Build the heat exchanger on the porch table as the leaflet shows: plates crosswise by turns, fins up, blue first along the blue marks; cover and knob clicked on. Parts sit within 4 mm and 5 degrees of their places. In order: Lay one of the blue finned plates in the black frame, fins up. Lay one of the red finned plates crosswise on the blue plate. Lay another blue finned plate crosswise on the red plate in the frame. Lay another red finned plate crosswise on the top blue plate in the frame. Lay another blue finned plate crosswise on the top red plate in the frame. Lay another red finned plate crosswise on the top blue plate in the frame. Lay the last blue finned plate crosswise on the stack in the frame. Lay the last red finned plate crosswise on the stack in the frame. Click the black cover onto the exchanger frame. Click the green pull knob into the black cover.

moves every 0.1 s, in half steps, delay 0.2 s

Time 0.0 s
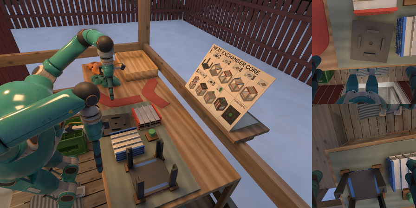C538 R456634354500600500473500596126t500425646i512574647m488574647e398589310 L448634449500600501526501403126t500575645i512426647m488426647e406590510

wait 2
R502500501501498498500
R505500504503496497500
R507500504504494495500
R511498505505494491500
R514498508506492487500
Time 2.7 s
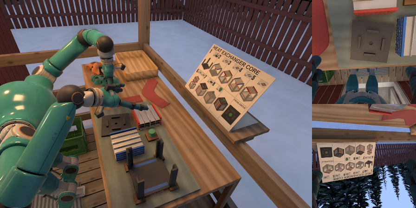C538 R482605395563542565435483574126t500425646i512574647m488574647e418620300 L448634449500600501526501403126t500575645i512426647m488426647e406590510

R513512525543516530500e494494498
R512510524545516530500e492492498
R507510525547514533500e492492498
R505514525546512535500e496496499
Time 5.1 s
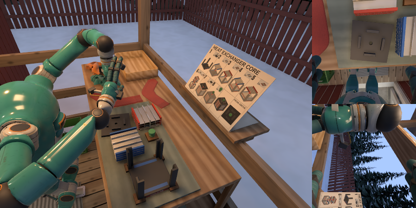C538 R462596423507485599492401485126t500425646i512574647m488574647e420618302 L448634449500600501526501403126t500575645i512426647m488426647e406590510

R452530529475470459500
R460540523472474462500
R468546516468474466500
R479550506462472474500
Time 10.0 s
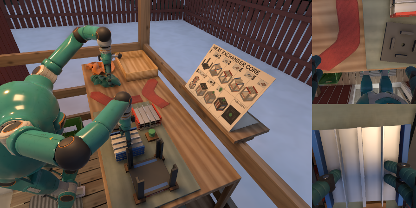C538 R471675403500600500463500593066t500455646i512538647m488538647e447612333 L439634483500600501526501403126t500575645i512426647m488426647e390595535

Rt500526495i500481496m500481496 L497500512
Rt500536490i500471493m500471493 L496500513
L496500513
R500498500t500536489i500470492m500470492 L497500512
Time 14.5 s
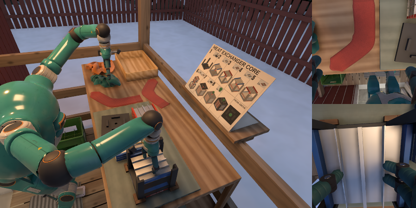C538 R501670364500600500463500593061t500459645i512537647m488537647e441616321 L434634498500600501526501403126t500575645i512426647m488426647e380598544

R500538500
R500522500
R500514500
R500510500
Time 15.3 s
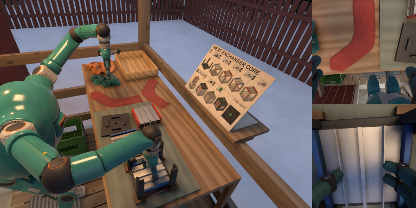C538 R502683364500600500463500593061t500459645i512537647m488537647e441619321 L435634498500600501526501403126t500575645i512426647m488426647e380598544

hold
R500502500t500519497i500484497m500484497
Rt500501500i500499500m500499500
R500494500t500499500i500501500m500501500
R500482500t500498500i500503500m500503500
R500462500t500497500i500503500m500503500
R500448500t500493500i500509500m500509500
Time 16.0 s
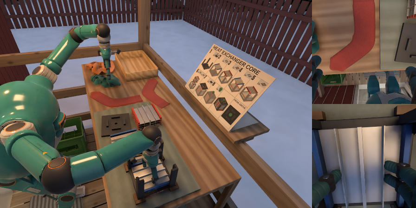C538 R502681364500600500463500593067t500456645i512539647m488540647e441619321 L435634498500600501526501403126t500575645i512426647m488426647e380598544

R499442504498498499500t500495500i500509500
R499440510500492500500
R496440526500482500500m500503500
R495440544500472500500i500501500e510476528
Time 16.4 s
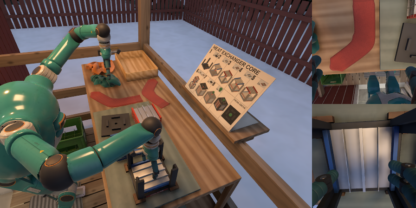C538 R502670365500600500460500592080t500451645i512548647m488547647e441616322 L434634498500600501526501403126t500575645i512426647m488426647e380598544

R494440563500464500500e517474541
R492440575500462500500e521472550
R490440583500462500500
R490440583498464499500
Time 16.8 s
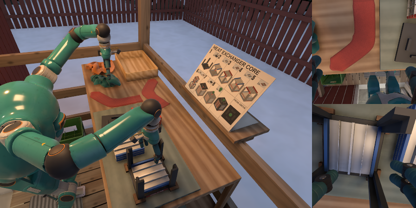C538 R500657377500600501439500579081t500451645i512548647m488548647e444611329 L434634498500600501526501403126t500575645i512426647m488426647e380598544

R491446581498464499500
R493452581500462500500
R493466581500462500500
R490482583500462500500
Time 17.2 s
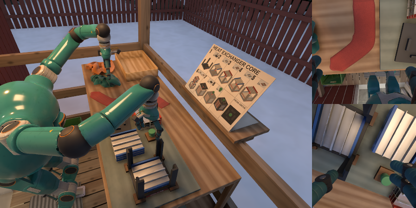C538 R498645395501600500420501560081t500451645i512548647m488548647e448606343 L434634498500600501526501403126t500575645i512426647m488426647e380598544

R490494583500462500500
R493500581500462500500
R493504581500464500500
R491510581500464500500
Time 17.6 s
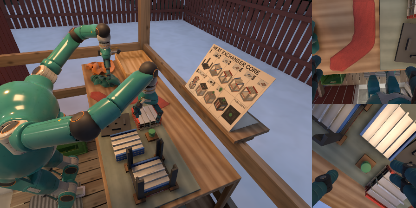C538 R497643413500600500406500535081t500451645i512548647m488548647e452605357 L434634498500600501526501403126t500575645i512426647m488426647e380598544

R491526581500462500500
R493540581500462500500
R493552581502464501500
R493558581502464501500
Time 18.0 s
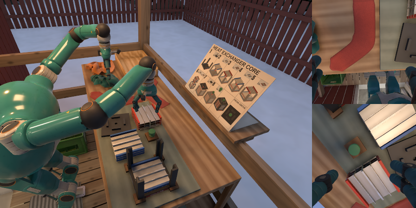C538 R495649432500600500400500504081t500451645i512548647m488548647e454607371 L434634498500600501526501403126t500575645i512426647m488426647e380598544

R493562581501462498500
R491562579501462498500
R492560569500464500500
R495556553500466500500
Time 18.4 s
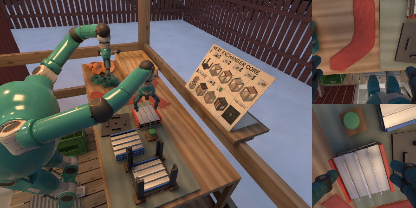C538 R493662449500600500403500476081t500451645i512548647m488548647e454614385 L434634498500600501526501403126t500575645i512426647m488426647e380598544

R497540532501476498500
R498526514
R501512504502496501500
R500504500
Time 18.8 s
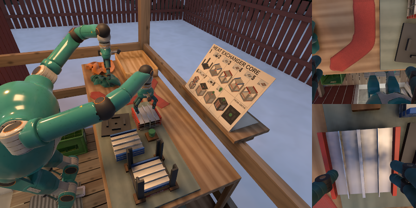C538 R492669455500600500407500463081t500451645i512548647m488548647e454619392 L434634498500600501526501403126t500575645i512426647m488426647e380598544

R500500500500500500500
hold
R500502500t500504500i500496500m500496500
R502518501t500505500i500495500
R503532503500502500500m500495500
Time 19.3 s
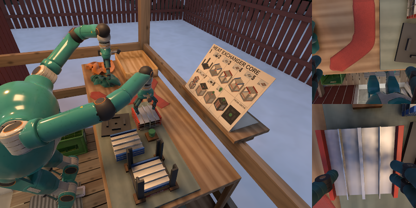C538 R492670455500600500407500462081t500451645i512548647m488548647e454620392 L434634498500600501526501403126t500575645i512426647m488426647e380598544

R503528503t500503500i500495500m500495500
R502514501i500495500m500495500
Rt500504500i500495500m500495500
Rt500505500i500495500m500495500
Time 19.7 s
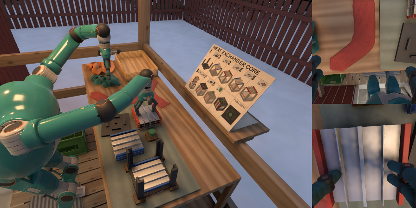C538 R493675456500600500407500463070t500456645i512543647m488542647e455622392 L435634498500600501526501403126t500575645i512426647m488426647e380598544

Rt500500501i500495500m500495500
Rt500506500
Rt500521497i500486498m500486498
R500498500t500534491i500477495m500477495
R499490498t500537489i500473493m500473493
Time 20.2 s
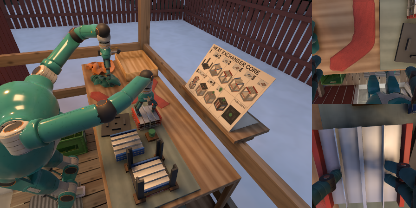C538 R493675456500600500407500463063t500458646i512538647m488539647e455622392 L434634498500600501526501403126t500575645i512426647m488426647e380598544

R500480492t500537489i500471493m500471493
R504462472t500536489i500470493
R507448450m500470493
R509440428e503460432
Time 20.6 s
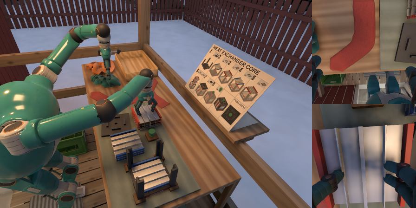C538 R493670452500600500407500463061t500460645i512538647m488538647e455620389 L434634498500600501526501403126t500575645i512426647m488426647e380598544

R511440414
R512438410
R513440408
R513444408
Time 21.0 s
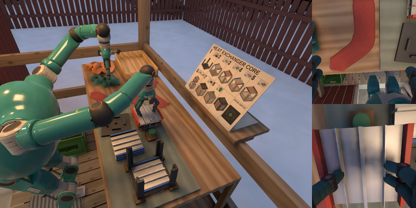C538 R496657433500600500407500463061t500460645i512538647m488538647e455613374 L435634498500600501526501403126t500575645i512426647m488426647e380598544

R511452407
R511470407
R513484408
R513496408
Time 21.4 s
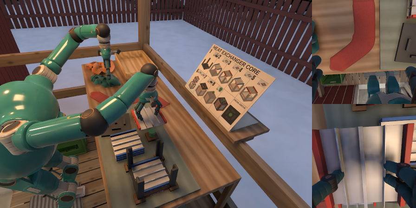C538 R498649416500600500407500463061t500460645i512538647m488538647e454609359 L434634498500600501526501403126t500575645i512426647m488426647e380598544

R512498410
R513500408
R511500407
R511500407
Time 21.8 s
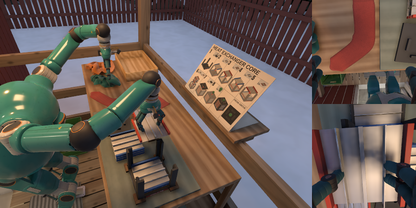C538 R501648396500600500407500463061t500460645i512538647m488538647e451610344 L435634498500600501526501403126t500575645i512426647m488426647e380598544

R513498408
R513498408e476498453
R513500408
R510498409
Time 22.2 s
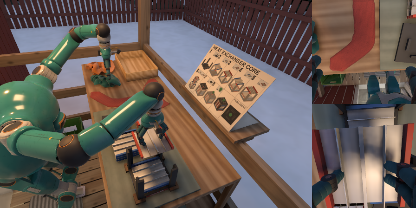C538 R503648376500600500407500463061t500460645i512538647m488538647e446611333 L435634498500600501526501403126t500575645i512426647m488426647e380598544

R510500411
R511500422
R507504440498500499500
R504506464
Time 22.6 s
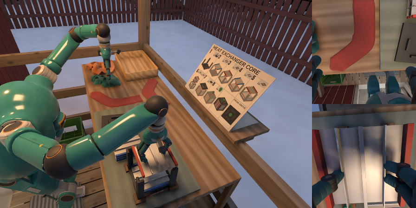C538 R505648358500600501407500463061t500460645i512538647m488538647e442612325 L434634498500600501526501403126t500575645i512426647m488426647e380598544

R503508484
R501504496
hold
hold
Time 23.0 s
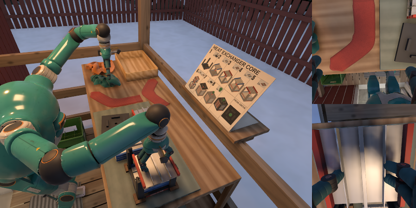C538 R506650352500600500407500463061t500460645i512538647m488538647e441613323 L435634498500600501526501403126t500575645i512426647m488426647e380598544

R495500509
R492500519
R489500530
R486500540
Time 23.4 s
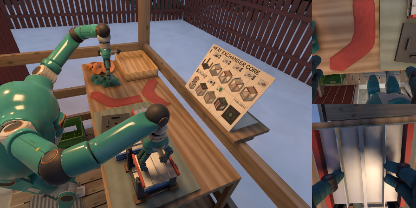C538 R505650354500600500407500463061t500460645i512538647m488538647e441613323 L434634498500600501526501403126t500575645i512426647m488426647e380598544

R486502542
R487504536502500501500
R492506521
R497508510
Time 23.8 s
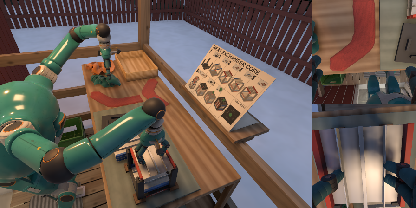C538 R502650362500600500407500463061t500460645i512538647m488538647e442613324 L434634498500600501526501403126t500575645i512426647m488426647e380598544

R499512502
R500516500
R501516498
R500518500
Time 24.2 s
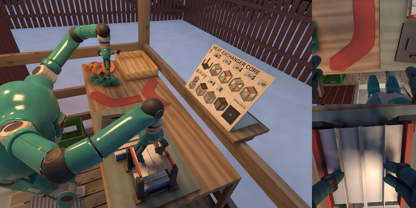C538 R502653364500600500407500463061t500460645i512538647m488538647e442614324 L435634498500600501526501403126t500575645i512426647m488426647e380598544

R500530500
R500546500
R500560500e495512488
R500568500
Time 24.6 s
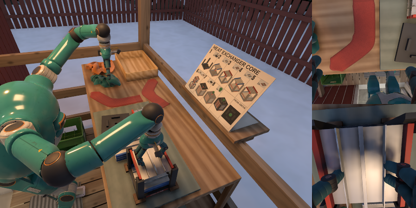C538 R502660364500600500407500463061t500460645i512538647m488538647e442616322 L434634498500600501526501403126t500575645i512426647m488426647e380598544

R500566500
R500560500
R500544500
R498528499
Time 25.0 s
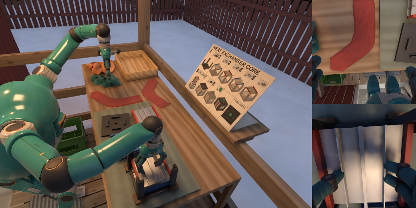C538 R502675364500600500407500463061t500460645i512538647m488538647e441620320 L435634498500600501526501403126t500575645i512426647m488426647e380598544

R500516500
R500510500
R500508500
hold
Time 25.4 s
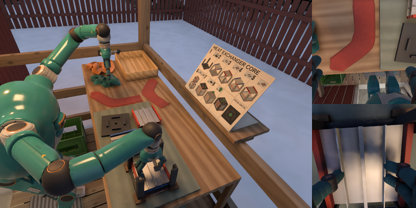C538 R502679364500600500407500463061t500460645i512538647m488538647e441621320 L434634498500600501526501403126t500575645i512426647m488426647e380598544

R500502500
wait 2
R500498500t500528493i500477495m500477495
R500494500t500510499i500492499m500492499
R500482500500504500500t500499500i500501500m500501500
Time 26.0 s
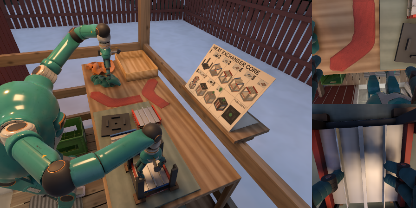C538 R502679363500600500407500463062t500460645i512538647m488539647e441621320 L434634498500600501526501403126t500575645i512426647m488426647e380598544

R500464500500510500500t500498500i500502500m500502500
R500434500498522499500t500497500i500503500m500503500
R500408500500532500500t500497500i500504500m500504500
R497398503500536500500t500493500i500508500m500508500
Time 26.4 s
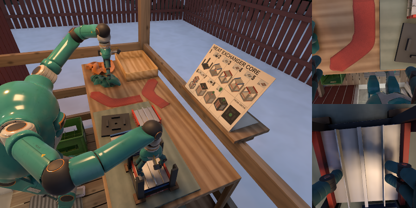C538 R502671363500600500404500471066t500457645i512540647m488541647e441619321 L435634498500600501526501403126t500575645i512426647m488426647e380598544

R494398507500538500500e502462521
R487416517500540500500e502464521
R479436529500540500500e499472516
R469464541500538500500
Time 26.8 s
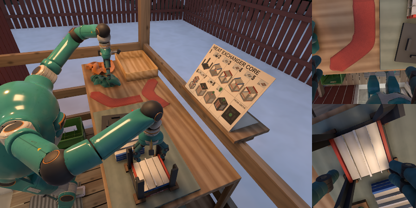C538 R501651365500600500400500499080t500451645i512548647m488548647e441612324 L434634498500600501526501403126t500575645i512426647m488426647e380598544

R460488549500538500500
R457500552499538502500
R459500555499538502500
R459500555500540500500
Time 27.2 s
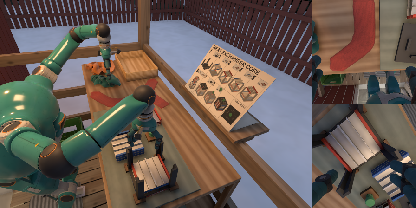C538 R493646375500600500404500527081t500450645i512548647m488548647e441609326 L434634498500600501526501403126t500575645i512426647m488426647e380598544

R459500555502540501500
R457500554502538501500
R457500554500538500500
R457508554500540500500e505486518
